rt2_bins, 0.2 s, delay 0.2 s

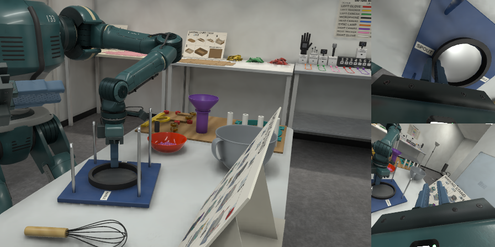R 568 -218 307, 24 97 -1, 69 -16 71, 20. L 384 68 35, 0 0 -100, 77 -64 0, 8. Base. Camera 1096 -540 439, -58 76 -29, 79 62 4

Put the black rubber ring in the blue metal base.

0 128 128 128 128 128 128 209 128 128 128 128 128 128 201 128 128 128
